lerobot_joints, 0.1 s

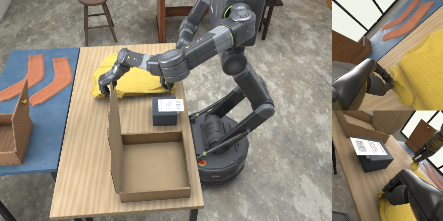R joints 23 8 -72 112 1 -77 45, 281 127 39, 0 10 -99, 81 58 6, 0, tips 14 40 124, 21 50 126, 2 48 125, -12 47 121, -28 49 109. L joints 82 35 -108 87 44 -54 74, 571 180 80, 0 6 -100, -100 -1 0, 0, tips 16 -36 125, 21 -50 125, 8 -50 125, -12 -47 122, -27 -49 109. Torso joints 360. Base. Camera 376 1269 1088, -5 -69 -73, -100 7 0
{"right_j1.pos": 23.3, "right_j2.pos": 8.4, "right_j3.pos": -72.5, "right_j4.pos": 112.1, "right_j5.pos": 0.9, "right_j6.pos": -76.9, "right_j7.pos": 44.6, "right_grip.pos": 0, "right_thumb_x.pos": 14.3, "right_thumb_y.pos": 39.7, "right_thumb_z.pos": 124.3, "right_index_x.pos": 21.4, "right_index_y.pos": 49.8, "right_index_z.pos": 125.5, "right_middle_x.pos": 2.2, "right_middle_y.pos": 47.6, "right_middle_z.pos": 124.9, "right_ring_x.pos": -12.5, "right_ring_y.pos": 46.7, "right_ring_z.pos": 121.1, "right_little_x.pos": -27.8, "right_little_y.pos": 48.5, "right_little_z.pos": 109.4, "left_j1.pos": 82.3, "left_j2.pos": 35.0, "left_j3.pos": -108.0, "left_j4.pos": 87.2, "left_j5.pos": 43.7, "left_j6.pos": -53.9, "left_j7.pos": 74.5, "left_grip.pos": 0, "left_thumb_x.pos": 15.6, "left_thumb_y.pos": -35.9, "left_thumb_z.pos": 124.9, "left_index_x.pos": 21.0, "left_index_y.pos": -49.8, "left_index_z.pos": 125.5, "left_middle_x.pos": 8.3, "left_middle_y.pos": -50.2, "left_middle_z.pos": 125.1, "left_ring_x.pos": -12.4, "left_ring_y.pos": -47.2, "left_ring_z.pos": 122.0, "left_little_x.pos": -27.2, "left_little_y.pos": -48.6, "left_little_z.pos": 109.3, "t1.pos": 359.6, "forward.pos": 0.0, "left.pos": 0.0, "turn_left.pos": 0.0}

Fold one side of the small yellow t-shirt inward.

{"right_j1.pos": 22.0, "right_j2.pos": 11.5, "right_j3.pos": -71.1, "right_j4.pos": 114.8, "right_j5.pos": 1.6, "right_j6.pos": -73.3, "right_j7.pos": 45.3, "right_grip.pos": 0, "right_thumb_x.pos": 20.6, "right_thumb_y.pos": 77.8, "right_thumb_z.pos": 102.9, "right_index_x.pos": 18.3, "right_index_y.pos": 26.1, "right_index_z.pos": 113.6, "right_middle_x.pos": 4.7, "right_middle_y.pos": 38.7, "right_middle_z.pos": 119.6, "right_ring_x.pos": -12.5, "right_ring_y.pos": 46.6, "right_ring_z.pos": 121.1, "right_little_x.pos": -27.7, "right_little_y.pos": 48.5, "right_little_z.pos": 109.4, "left_j1.pos": 83.3, "left_j2.pos": 31.0, "left_j3.pos": -107.4, "left_j4.pos": 87.3, "left_j5.pos": 43.8, "left_j6.pos": -59.2, "left_j7.pos": 75.4, "left_grip.pos": 0, "left_thumb_x.pos": 20.8, "left_thumb_y.pos": -76.5, "left_thumb_z.pos": 103.1, "left_index_x.pos": 19.0, "left_index_y.pos": -28.2, "left_index_z.pos": 114.2, "left_middle_x.pos": 5.1, "left_middle_y.pos": -39.6, "left_middle_z.pos": 119.0, "left_ring_x.pos": -12.4, "left_ring_y.pos": -47.9, "left_ring_z.pos": 121.9, "left_little_x.pos": -27.2, "left_little_y.pos": -48.5, "left_little_z.pos": 109.3, "t1.pos": 359.7, "forward.pos": 0.0, "left.pos": 0.0, "turn_left.pos": 0.0}
